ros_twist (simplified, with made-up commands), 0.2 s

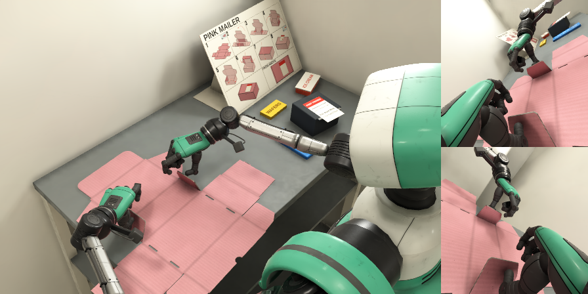R 614 -14 57, 15 40 -90, 30 86 43, 26, tips 21 18 106, 17 74 107, 6 44 75, -10 40 66, -21 39 59. L 597 148 56, 20 -39 -90, -43 79 -44, 26, tips 18 -19 107, 16 -75 107, 6 -44 74, -10 -40 66, -21 -39 60. Base. Camera -100 557 983, 51 -54 -67, -72 -69 0

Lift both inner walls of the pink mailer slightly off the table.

right_twist: {linear: {x: -0.065, y: -0.112, z: 0.088}, angular: {x: -0.31, y: 0.08, z: 0.21}}
right_gripper: {position: 0.029}
right_thumb: {thumb_x: -0.010, thumb_y: -0.011, thumb_z: 0.000}
right_index: {index_x: -0.005, index_y: 0.015, index_z: 0.000}
right_middle: {middle_x: 0.000, middle_y: 0.000, middle_z: 0.000}
right_ring: {ring_x: 0.000, ring_y: 0.000, ring_z: 0.000}
right_little: {little_x: 0.000, little_y: 0.000, little_z: 0.000}
left_twist: {linear: {x: -0.081, y: 0.104, z: 0.088}, angular: {x: 0.30, y: 0.12, z: -0.23}}
left_gripper: {position: 0.028}
left_thumb: {thumb_x: -0.007, thumb_y: 0.011, thumb_z: -0.003}
left_index: {index_x: -0.005, index_y: -0.010, index_z: 0.000}
left_middle: {middle_x: 0.000, middle_y: 0.000, middle_z: 0.000}
left_ring: {ring_x: 0.000, ring_y: 0.000, ring_z: 0.000}
left_little: {little_x: 0.000, little_y: 0.000, little_z: 0.000}
cmd_vel: {linear: {x: 0.000, y: 0.000}, angular: {z: 0.00}}
